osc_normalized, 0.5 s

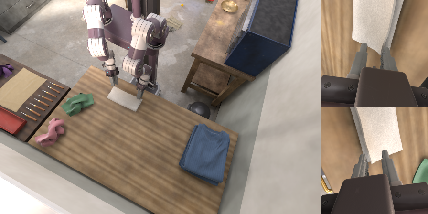R 301 -33 862, 49 31 -82, 87 -9 49, 28. L 308 191 856, 58 0 -81, -81 1 -58, 28. Base. Camera 705 482 1884, -36 -10 -93, -43 90 7

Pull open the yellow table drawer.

[0.011, 0.012, 0.223, -0.207, 0.340, -0.003, 0.40, 0.020, 0.001, 0.231, -0.002, 0.396, 0.003, 0.40, 0.000, 0.000, 0.000]
